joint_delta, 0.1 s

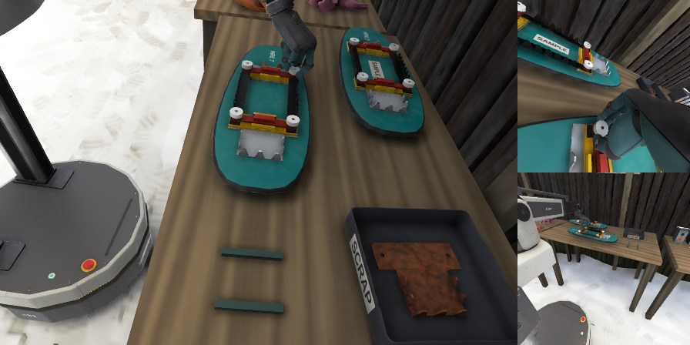R joints -15 84 160 -29 -60 55, 766 117 919, -1 1 -100, 85 -52 -2, 20, tips 14 30 122, 24 65 123, 6 65 123, -8 28 65, -17 31 56. Torso joints 692. Base. Camera 705 -640 1338, 1 68 -73, 99 10 10

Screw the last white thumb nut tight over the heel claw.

R471504543425330765485t503514496i499493498m500493497r500500499l501500501 B500500500
